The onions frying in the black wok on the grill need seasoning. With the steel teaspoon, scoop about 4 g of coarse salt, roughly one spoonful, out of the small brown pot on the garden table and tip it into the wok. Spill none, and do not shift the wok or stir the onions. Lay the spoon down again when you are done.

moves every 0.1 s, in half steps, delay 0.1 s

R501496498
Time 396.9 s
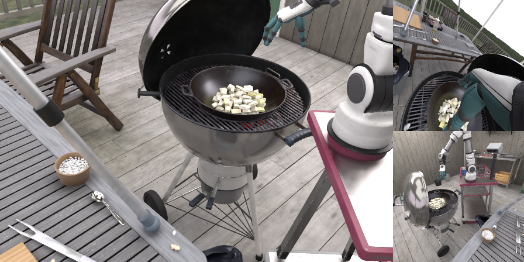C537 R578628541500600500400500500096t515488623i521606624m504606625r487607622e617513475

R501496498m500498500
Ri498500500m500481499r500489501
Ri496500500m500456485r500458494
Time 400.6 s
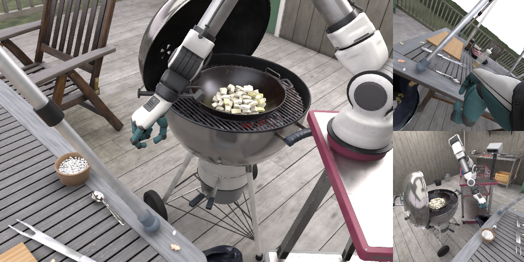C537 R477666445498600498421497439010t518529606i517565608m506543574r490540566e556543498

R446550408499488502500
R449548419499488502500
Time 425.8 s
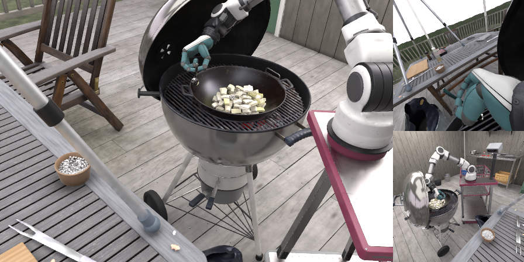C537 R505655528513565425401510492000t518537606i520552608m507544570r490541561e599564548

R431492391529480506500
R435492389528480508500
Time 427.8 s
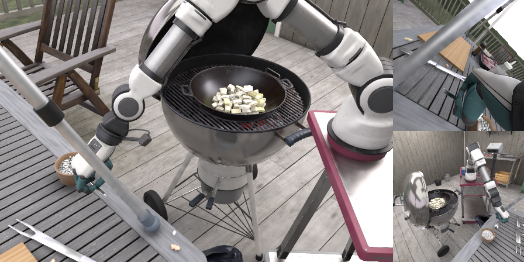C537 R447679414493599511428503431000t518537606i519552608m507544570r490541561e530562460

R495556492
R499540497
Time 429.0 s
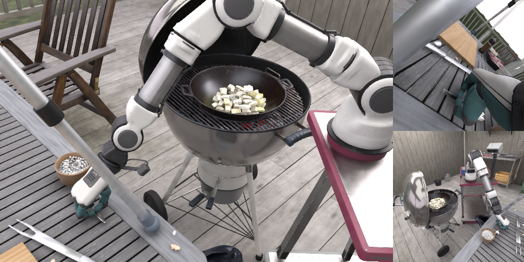C537 R446693412492599511428502430000t518537606i519552608m507544570r490541561e525571459

hold
hold
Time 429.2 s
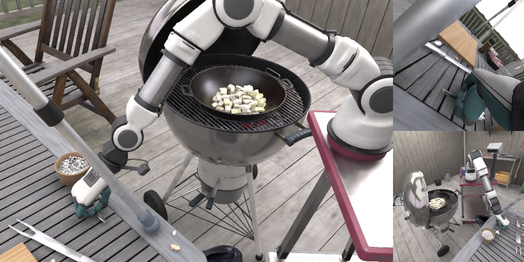C537 R446693413492599511428502430000t517537606i519552608m507544570r490541561e525571459

Rt501502499i501498499
Rt500501500i500499500
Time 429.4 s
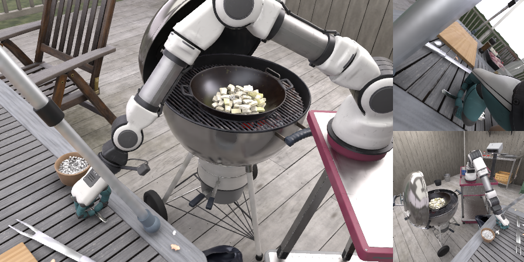C537 R446693413492599511428502430000t517536606i519552608m507544570r490541561e525571459

Rt500498500i500502500
Rt500496501i499504500
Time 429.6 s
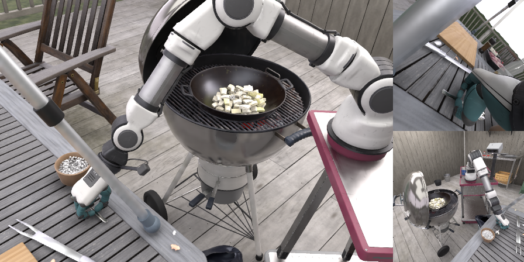C537 R446693413492599511428502430000t517536607i519552608m507544570r490541561e525571459

Rt500489499i498514499m500500501r500500501
Rt500489499i498516500m500500502r500499503
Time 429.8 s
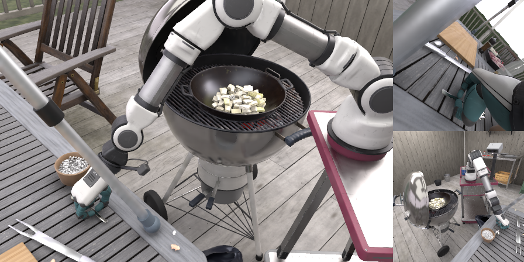C537 R446693413492599511428502430002t517533607i519556608m507544570r490541561e525571459

Rr500499503
Rm500500503r500500503
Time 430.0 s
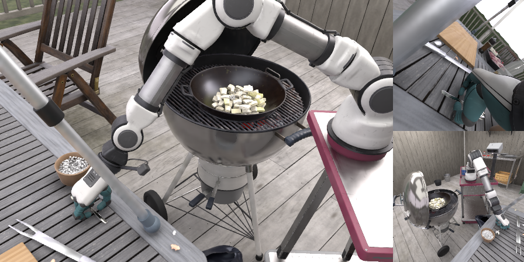C537 R446693413492599511428502430013t517526606i517565608m507544571r490541563e525571459

Rr500500502
hold
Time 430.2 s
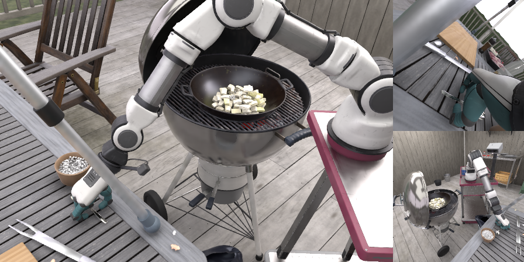C537 R446693413492599511428502430018t517524606i517570608m507544573r490540565e525571459

R503492499t499497500i500502499m500500501
R503486499
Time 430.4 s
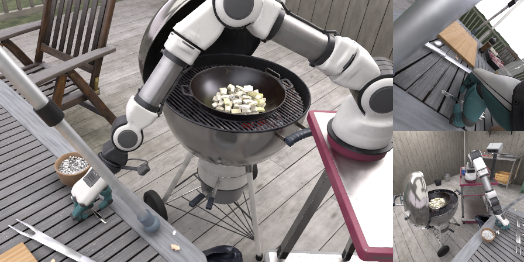C537 R446693413492599511428502430019t517523606i517570608m507544573r490540566e525570459

R503474499t498490504i498511504
R505460503t498489508i498511507
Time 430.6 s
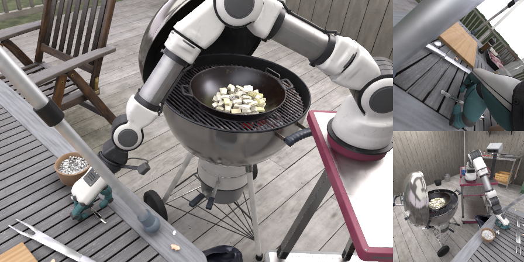C537 R446692413492599511428502430021t517522606i517572607m507544574r490540566e525570459

R511446509t499492506
R522438518t499496503
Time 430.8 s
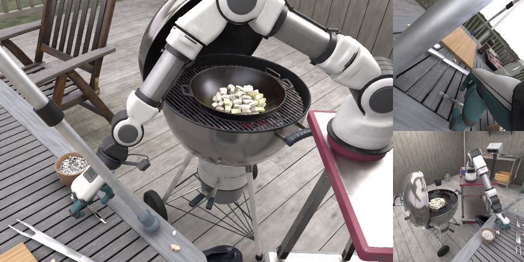C537 R446688413492599511428502430033t515514610i515580612m507544574r490540566e527567460

R528432527
R533428530
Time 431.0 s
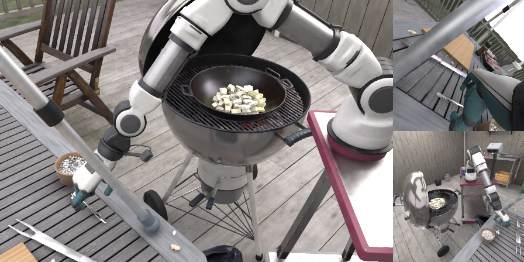C537 R448682415492599511428502430037t515511613i515583614m507544574r490540566e530562462

R531436526
R524448522
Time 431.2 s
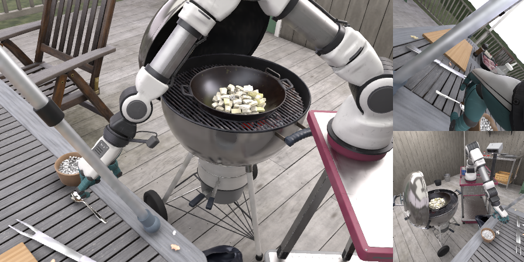C537 R452672419492599511428502430038t515510613i515583614m507544574r490540566e537553466

R519460514500500500500
R513474510
